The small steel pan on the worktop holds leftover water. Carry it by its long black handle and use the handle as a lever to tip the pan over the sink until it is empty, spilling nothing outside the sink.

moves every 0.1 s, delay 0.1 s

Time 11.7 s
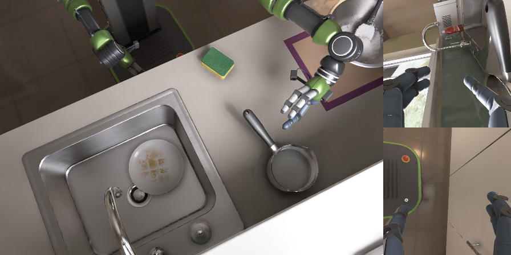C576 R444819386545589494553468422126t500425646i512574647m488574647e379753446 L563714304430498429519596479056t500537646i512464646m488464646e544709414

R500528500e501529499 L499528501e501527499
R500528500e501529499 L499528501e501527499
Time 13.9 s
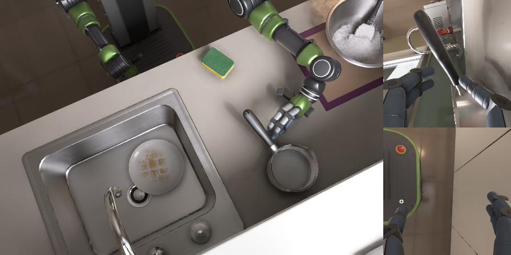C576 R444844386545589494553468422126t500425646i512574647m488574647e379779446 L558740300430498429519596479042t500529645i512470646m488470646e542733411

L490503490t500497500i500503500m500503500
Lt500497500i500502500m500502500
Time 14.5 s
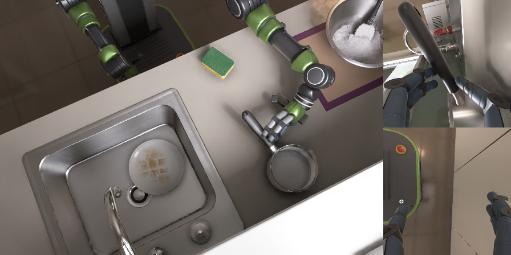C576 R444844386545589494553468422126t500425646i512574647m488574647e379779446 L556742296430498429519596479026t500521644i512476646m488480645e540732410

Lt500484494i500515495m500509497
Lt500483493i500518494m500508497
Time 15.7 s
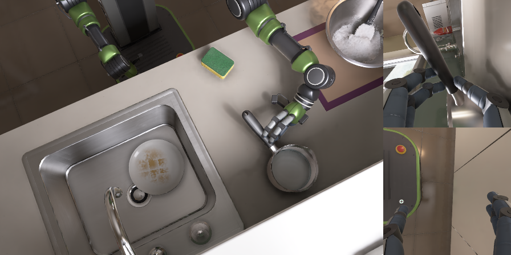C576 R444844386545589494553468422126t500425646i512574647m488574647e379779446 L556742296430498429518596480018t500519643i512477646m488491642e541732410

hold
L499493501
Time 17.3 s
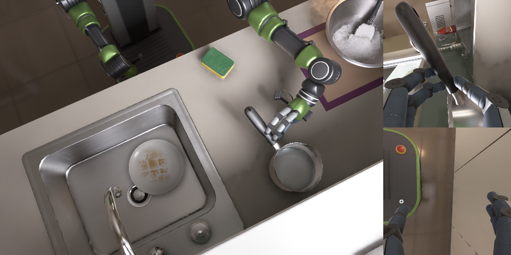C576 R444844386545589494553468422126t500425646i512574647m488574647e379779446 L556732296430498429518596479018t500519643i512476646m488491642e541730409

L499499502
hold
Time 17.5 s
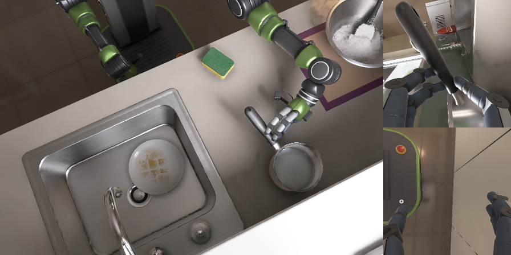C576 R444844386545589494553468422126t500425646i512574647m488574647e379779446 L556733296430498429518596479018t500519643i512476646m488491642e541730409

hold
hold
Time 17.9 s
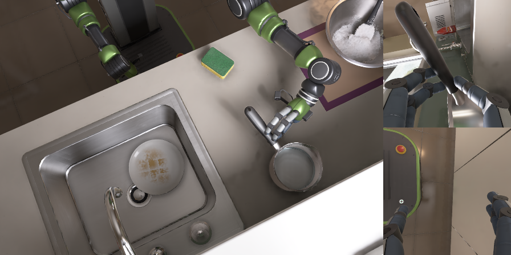C576 R444844386545589494553468422126t500425646i512574647m488574647e379779446 L556733296430498429518596479018t500519643i512476646m488491642e541730409

L480490492
L474488488497500498500
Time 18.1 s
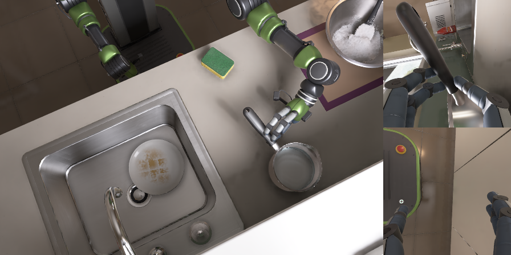C576 R444844386545589494553468422126t500425646i512574647m488574647e379779446 L554732295430498429518596479018t500519643i512476646m488491642e541731409

L467485485t500477491i500526490m500507497
L461483482498499498500
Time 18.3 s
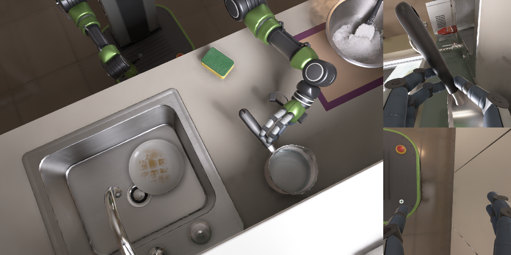C576 R444844386545589494553468422126t500425646i512574647m488574647e379779446 L549730293430498429519596478018t500519643i512476646m488491642e538731407

L454480479
L448478476498498499500
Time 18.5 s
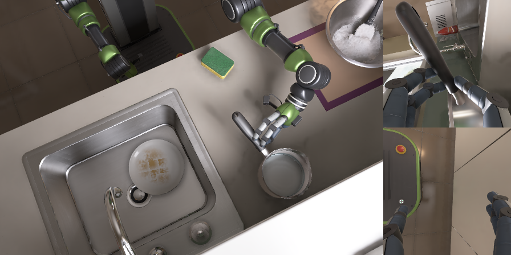C576 R444844386545589494553468422126t500425646i512574647m488574647e379779446 L545729290430498428519596479018t500519644i512477646m488492641e536732407

L442477473
L438475472498498499500
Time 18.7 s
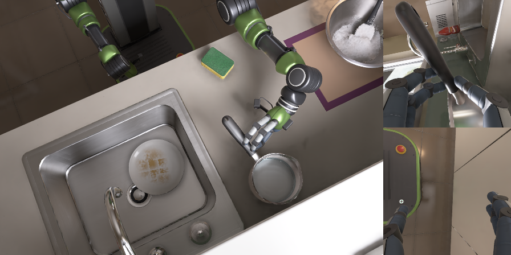C576 R444844386545589494553468422126t500425646i512574647m488574647e379779446 L537726286431498428519596479018t500519644i512477646m488492641e533732404

L435475471498498499500
L434475471498497499500
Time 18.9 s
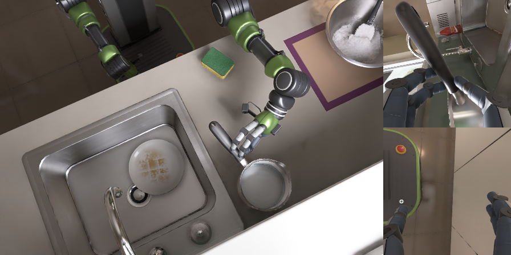C576 R444844386545589494553468422126t500425646i512574647m488574647e379779446 L528722282432498427519596479018t500519644i512477646m488492641e528732402

L432476473498497499500
L431478475498496499500
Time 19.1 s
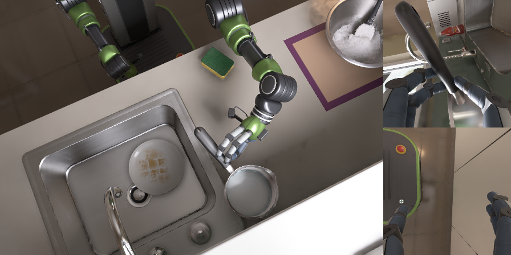C576 R444844386545589494553468422126t500425646i512574647m488574647e379779446 L515718276433497426519596479018t500519644i512477646m488492641e521730398

L430481477498495499500
L429485480498495499500
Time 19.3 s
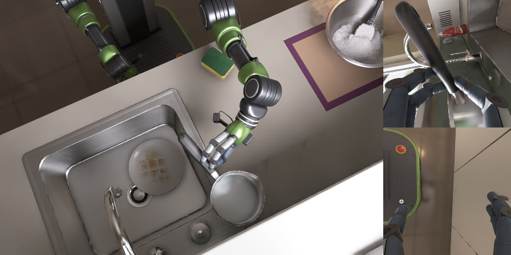C576 R444844386545589494553468422126t500425646i512574647m488574647e379779446 L508716273434497425519596480018t500519644i512477646m488492641e518730397

L427489485498494498500
L426493490498494498500
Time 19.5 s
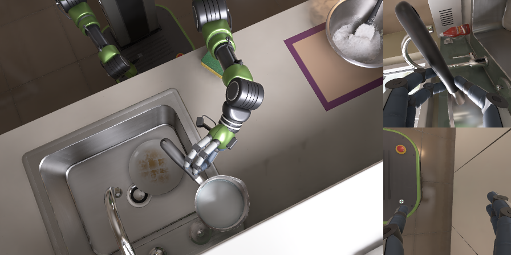C576 R444844386545589494553468422126t500425646i512574647m488574647e379779446 L497714269436497423520596480018t500519644i512477646m488492641e512729395

L425499496498493498500
L425504501498493499500
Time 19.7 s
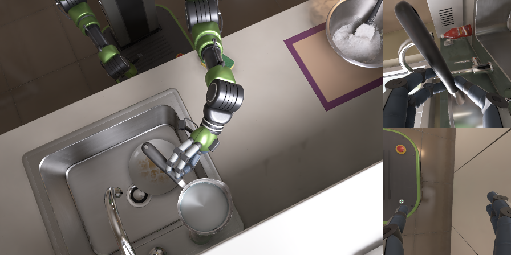C576 R444844386545589494553468422126t500425646i512574647m488574647e379779446 L486713267439498421521596481018t500519644i512477646m488492641e505730394

L426509508498494499500
L427513513498494499500
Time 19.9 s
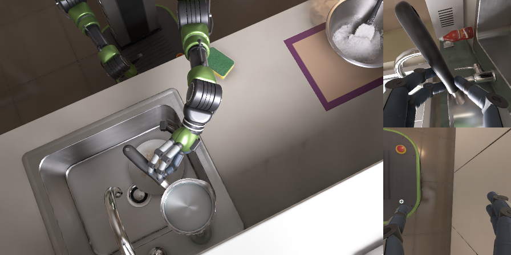C576 R444844386545589494553468422126t500425646i512574647m488574647e379779446 L474715267442498419522596482018t500519644i512477646m488492641e498733394

L430517519499495500500
L432520524500496500500
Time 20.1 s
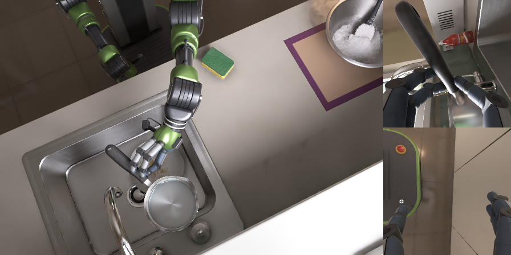C576 R444844386545589494553468422126t500425646i512574647m488574647e379779446 L463717268444498417522596482018t500519644i512477646m488492641e492736396

L435523529501497502500
L437524532502498504500
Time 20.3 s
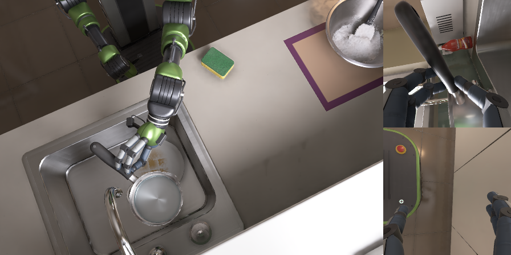C576 R444844386545589494553468422126t500425646i512574647m488574647e379779446 L453720271446498416522596484018t500519644i512477646m488492641e486741398

L441525533504500506500
L445524533506501508500
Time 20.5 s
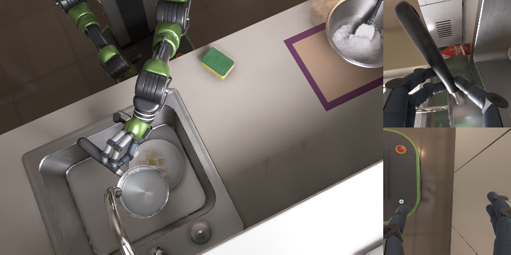C576 R444844386545589494553468422126t500425646i512574647m488574647e379779446 L443724276447498415519597486018t500520644i512477646m488492641e481745402

L452522531507502509500
L458519528507503510500
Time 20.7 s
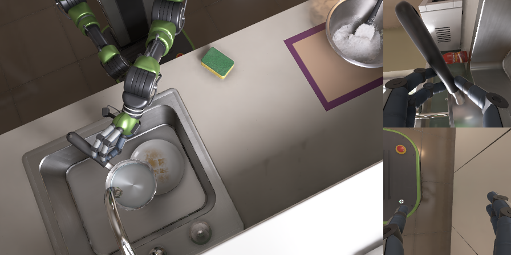C576 R444844386545589494553468422126t500425646i512574647m488574647e379779446 L434729280447499415514598489018t500520644i512477646m488492641e477749405

L465515524507503509500
L472512520506503509500
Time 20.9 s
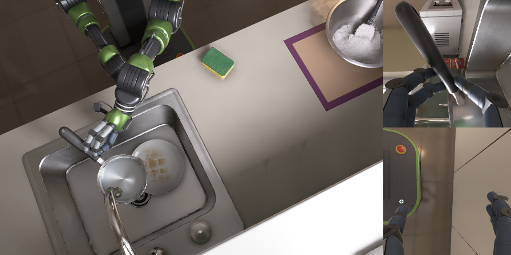C576 R444844386545589494553468422126t500425646i512574647m488574647e379779446 L427732285446499416507600495018t500520644i512477646m488492641e474753409

L479509516505502507500
L485506512504501505500
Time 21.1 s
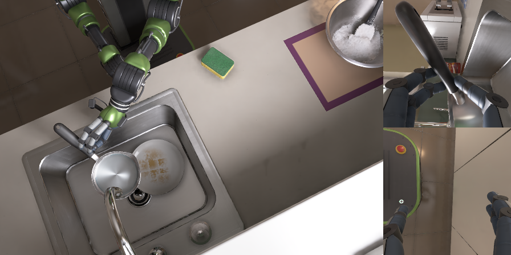C576 R444844386545589494553468422126t500425646i512574647m488574647e379779446 L423734287445500416503600498018t500520644i512477646m488492641e473753410

L491502508
hold
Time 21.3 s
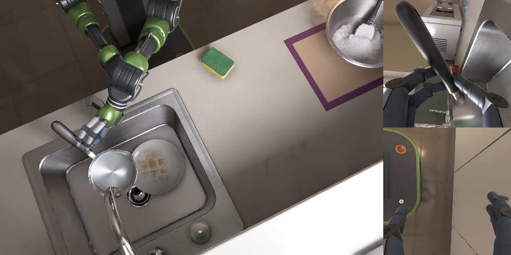C576 R444844386545589494553468422126t500425646i512574647m488574647e379779446 L421736289445500417499600501018t500520644i512477646m488492641e472754411

hold
L500498502
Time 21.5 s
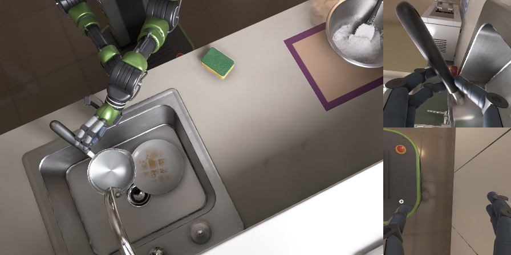C576 R444844386545589494553468422126t500425646i512574647m488574647e379779446 L420736289445500417498600502018t500520644i512477646m488492641e472754411

hold
hold
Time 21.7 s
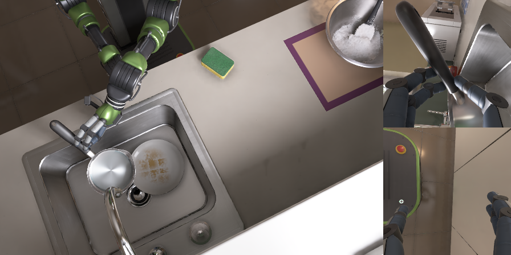C576 R444844386545589494553468422126t500425646i512574647m488574647e379779446 L420736289445501417498600502018t500520644i512477646m488492641e472754411

hold
hold
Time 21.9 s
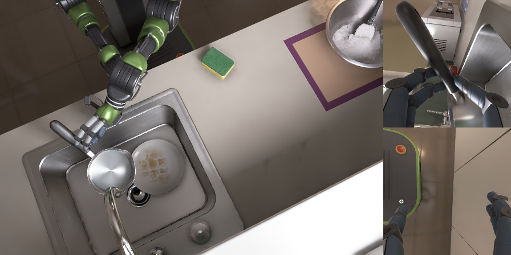C576 R444844386545589494553468422126t500425646i512574647m488574647e379779446 L420736289445501417498600502018t500520644i512477646m488492641e472754411

L501498502
L502497502
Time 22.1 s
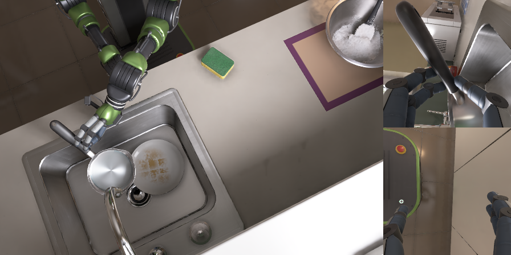C576 R444844386545589494553468422126t500425646i512574647m488574647e379779446 L420736289445501417499600502018t500520644i512477646m488492641e472754411

hold
hold
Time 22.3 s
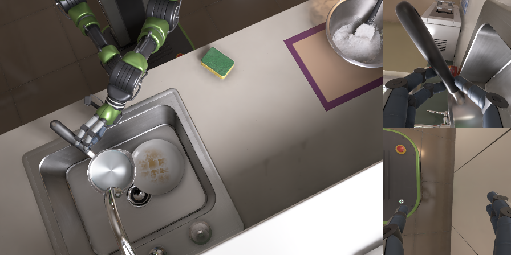C576 R444844386545589494553468422126t500425646i512574647m488574647e379779446 L421736289445501417499600502018t500520644i512477646m488492641e472754411

hold
L500498502
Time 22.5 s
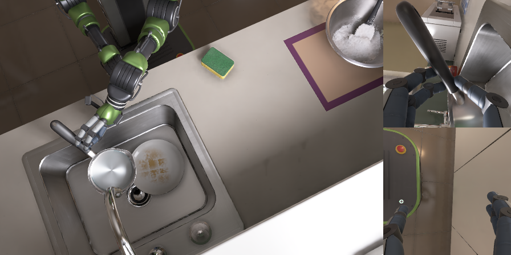C576 R444844386545589494553468422126t500425646i512574647m488574647e379779446 L421736289445501417499600502018t500520644i512477646m488492641e472754411

hold
L500498502499500499500
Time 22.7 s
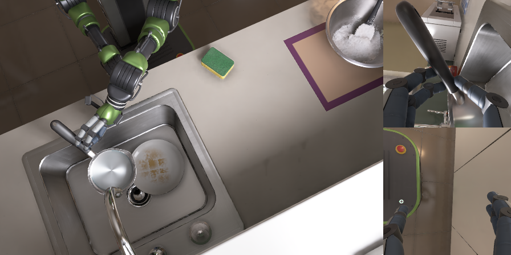C576 R444844386545589494553468422126t500425646i512574647m488574647e379779446 L421736289445501417499600502018t500520644i512477646m488492641e473754411

L501496501500500501500
L501495500501500502500
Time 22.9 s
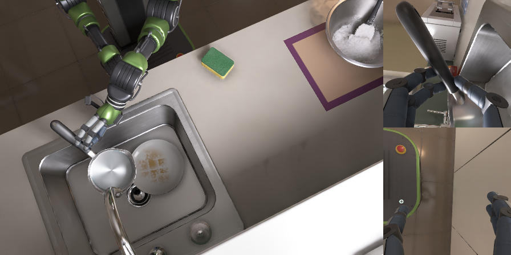C576 R444844386545589494553468422126t500425646i512574647m488574647e379779446 L421736289445501417498600502018t500520644i512477646m488492641e472754411

L502493499503500504500
L503492498505500506500
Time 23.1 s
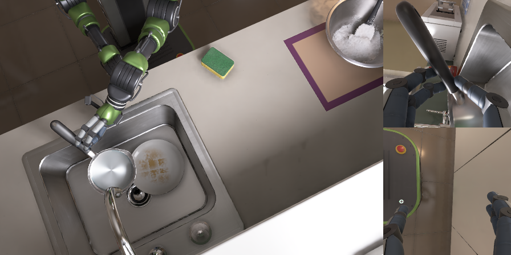C576 R444844386545589494553468422126t500425646i512574647m488574647e379779446 L421735289445501417496600503018t500520644i512477646m488492641e473754411

L504491497506500508500
L506490496507500509500
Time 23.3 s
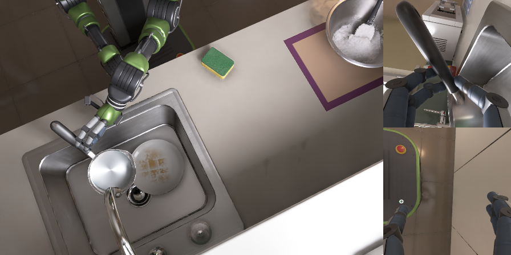C576 R444844386545589494553468422126t500425646i512574647m488574647e379779446 L421735289445501417493600507018t500520644i512477646m488492641e473753410

L506489495507500510500
L506490495508500510500
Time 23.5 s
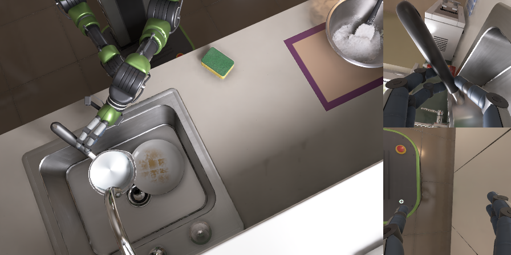C576 R444844386545589494553468422126t500425646i512574647m488574647e379779446 L422733287445502417486598512018t500520644i512477646m488492641e474751408

L506491496508500510500
L506491496508500510500
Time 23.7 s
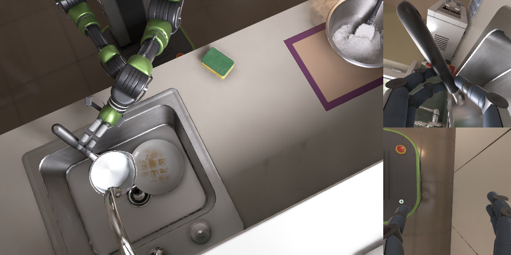C576 R444844386545589494553468422126t500425646i512574647m488574647e379779446 L423732287444503417480597517017t500520644i512478646m488492641e475750407

L506492496507500510500
L507492496507500510500
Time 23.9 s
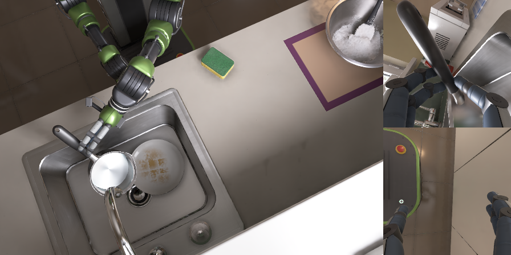C576 R444844386545589494553468422126t500425646i512574647m488574647e379779446 L424731286444503417474594521017t500519644i512478646m488492641e476749405

L507491495507500510500
L507491496508500510500
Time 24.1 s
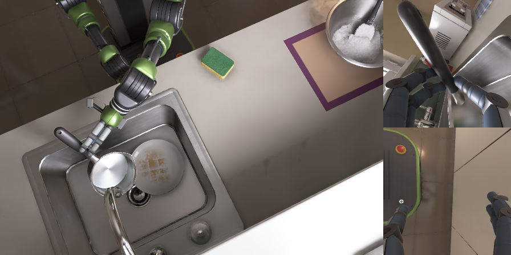C576 R444844386545589494553468422126t500425646i512574647m488574647e379779446 L425731285444503417470592524017t500519644i512478646m488492641e476748405

L507491496508500510500
L508492496508501510500
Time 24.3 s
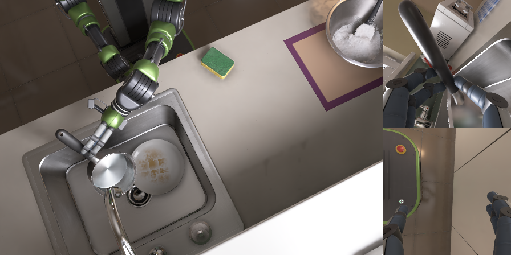C576 R444844386545589494553468422126t500425646i512574647m488574647e379779446 L426730284444504417465589528017t500519644i512478646m488492641e477747404

L508492496508501510500
L508493496508501510500
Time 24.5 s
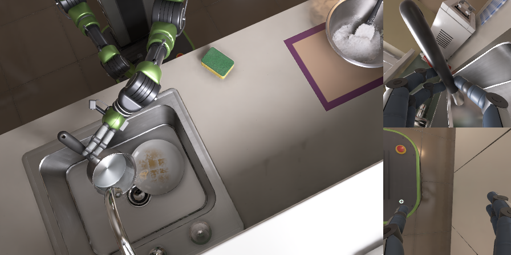C576 R444844386545589494553468422126t500425646i512574647m488574647e379779446 L427729283443505418459585534016t500519644i512479645m488492641e478745402

L509493496508501510500
L509492496508501510500
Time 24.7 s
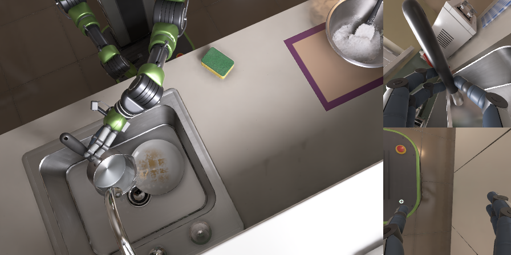C576 R444844386545589494553468422126t500425646i512574647m488574647e379779446 L428728282443506418454580538016t500519644i512479645m488492641e480743401

L510492497508501511500
L509493498509500511500
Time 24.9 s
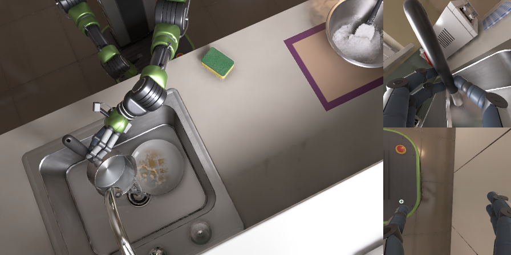C576 R444844386545589494553468422126t500425646i512574647m488574647e379779446 L429727281442506419451577541016t500518644i512479645m488492641e480742400

L510493498509500511500
L509493498509501511500
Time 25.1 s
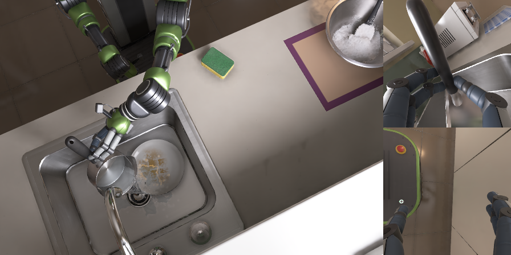C576 R444844386545589494553468422126t500425646i512574647m488574647e379779446 L431727281442506419446572544015t500518644i512480645m488492641e481741399

L509493499509501511500t500477490i500524490m500509497
L510493499510501512500
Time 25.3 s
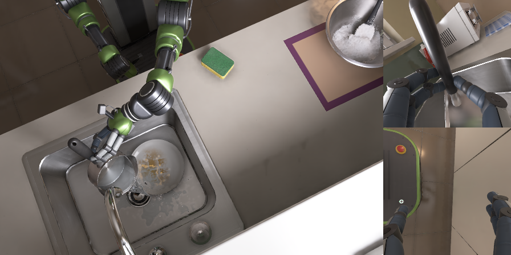C576 R444844386545589494553468422126t500425646i512574647m488574647e379779446 L432726280441507419442566548014t500518644i512481645m488492641e483740398

L511492499510501512500
L512492499511501513500t500477490m500511495
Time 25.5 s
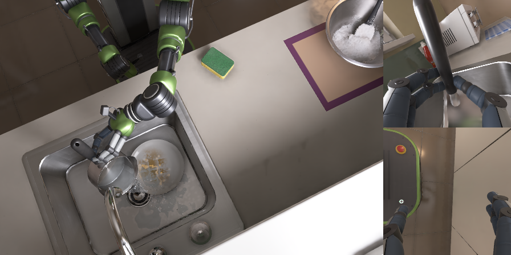C576 R444844386545589494553468422126t500425646i512574647m488574647e379779446 L433725280440508420438559552014t500517644i512482645m488492642e484739397

L512491499511501514500
L513491499512501515500
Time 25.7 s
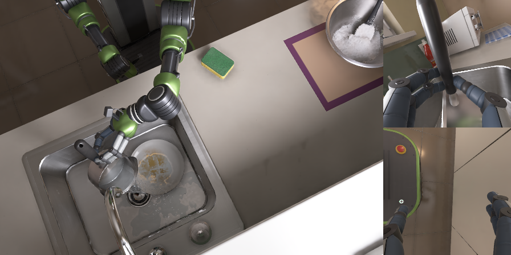C576 R444844386545589494553468422126t500425646i512574647m488574647e379779446 L435724279439508421435552555013t500517644i512483645m488491642e485737396

L515490499513501515500
L516490499513501516500
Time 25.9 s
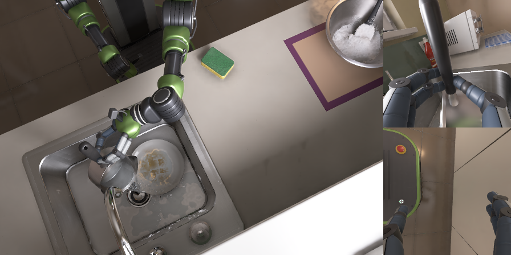C576 R444844386545589494553468422126t500425646i512574647m488574647e379779446 L437723279438508422431543559013t500517644i512483645m488491642e487736396

L517489499514501517500
L519489499515500518500
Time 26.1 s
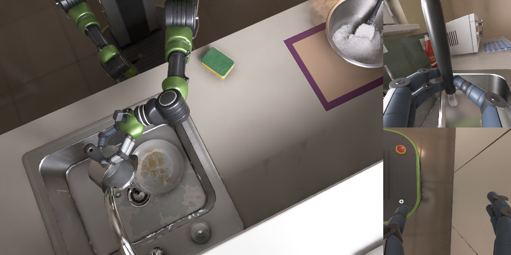C576 R444844386545589494553468422126t500425646i512574647m488574647e379779446 L439722279437509423428532562013t500517644i512483645m488491642e488734395

L520488499515500518500
L520488499515500518500i500519491m500513494
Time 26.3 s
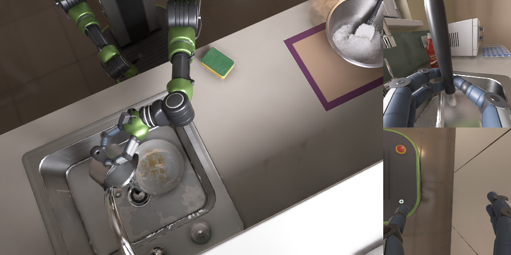C576 R444844386545589494553468422126t500425646i512574647m488574647e379779446 L443720278436509424425517564012t500517644i512484644m488491642e491733394

L521488498516500518500
L521489498516500518500
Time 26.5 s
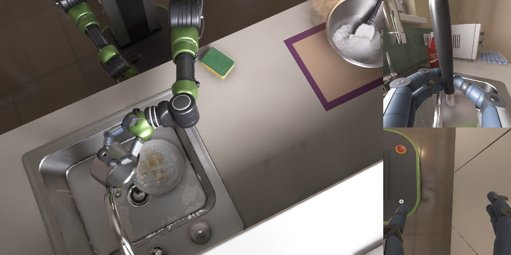C576 R444844386545589494553468422126t500425646i512574647m488574647e379779446 L445719278435509424425508565012t500517644i512484644m488490642e492732393

L522489497516500519500
L523490496515499519500
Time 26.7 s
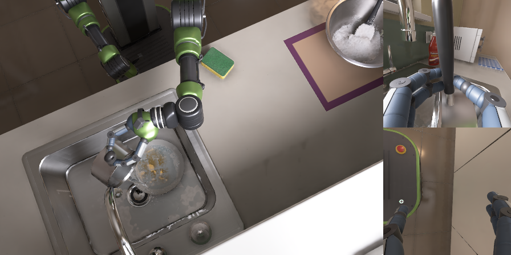C576 R444844386545589494553468422126t500425646i512574647m488574647e379779446 L448718277435510425424495565012t500517644i512485644m488490642e494730393

L523491495515499518500i500517493m500515493
L522491495514498517500
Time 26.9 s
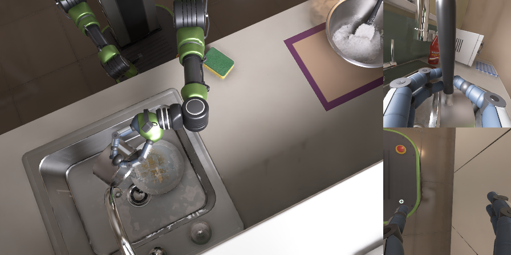C576 R444844386545589494553468422126t500425646i512574647m488574647e379779446 L452717276434509426425482564012t500516644i512485644m488490643e496729392

L520492495512498515500
L517494496511498513500
